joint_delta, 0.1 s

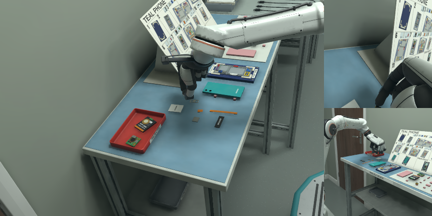R joints -28 19 74 -64 91 66, 689 184 48, 14 8 -99, 55 -84 1, 0, tips 24 52 155, 26 80 157, 9 63 89, -15 60 79, -31 60 72. Torso joints 281. Base. Camera 300 976 710, 41 -66 -63, -90 -41 -15

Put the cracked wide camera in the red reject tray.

R491534455544439449500t501505498i501495498m500500500r500500500l501500500 B500500500
